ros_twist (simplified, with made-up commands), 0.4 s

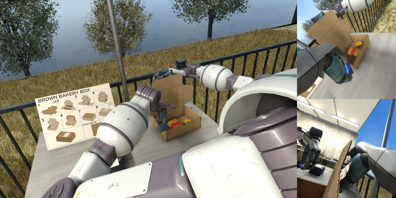R 848 12 225, -18 81 -56, 8 58 81, 119, tips 21 -14 152, 30 129 154, 6 130 154. L 634 143 141, -1 1 -100, -81 59 2, 44, tips 21 -24 153, 30 -89 155, 6 -89 154. Base. Camera -52 454 722, 82 -30 -49, -40 -91 -10

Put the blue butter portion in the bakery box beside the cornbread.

right_twist: {linear: {x: 0.000, y: 0.000, z: 0.000}, angular: {x: 0.00, y: 0.00, z: 0.00}}
right_gripper: {position: 0.119}
right_thumb: {thumb_x: 0.000, thumb_y: 0.000, thumb_z: 0.000}
right_index: {index_x: 0.000, index_y: 0.000, index_z: 0.000}
right_middle: {middle_x: 0.000, middle_y: 0.000, middle_z: 0.000}
left_twist: {linear: {x: 0.091, y: -0.080, z: -0.001}, angular: {x: 0.01, y: 0.00, z: 0.69}}
left_gripper: {position: 0.029}
left_thumb: {thumb_x: 0.000, thumb_y: 0.000, thumb_z: 0.000}
left_index: {index_x: 0.000, index_y: 0.000, index_z: 0.000}
left_middle: {middle_x: 0.000, middle_y: 0.000, middle_z: 0.000}
cmd_vel: {linear: {x: 0.000, y: 0.000}, angular: {z: 0.000}}
